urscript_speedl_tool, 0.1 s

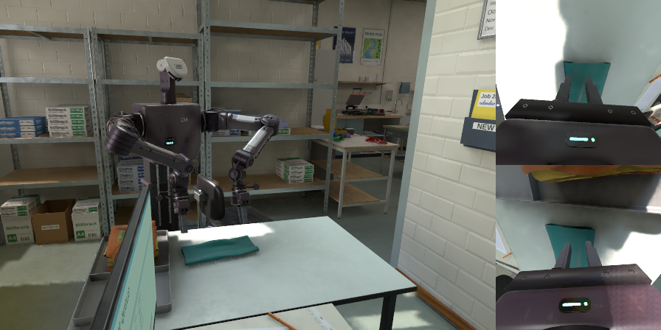R -253 575 1185, 16 92 -37, -36 40 84, 28. L -10 575 1289, 15 92 -37, 36 -40 -84, 28. Base. Camera 662, 0 24 97, 100 -2 0

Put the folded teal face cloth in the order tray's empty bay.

speedl(in_tool([-0.001, -0.016, -0.016, -0.03, 0.05, -0.03]), a=5) # right
rq_move(191) # right
speedl(in_tool([0.002, 0.005, -0.020, 0.09, 0.01, -0.08]), a=5) # left
rq_move(191) # left
set_base([0.000, 0.000, 0.00])
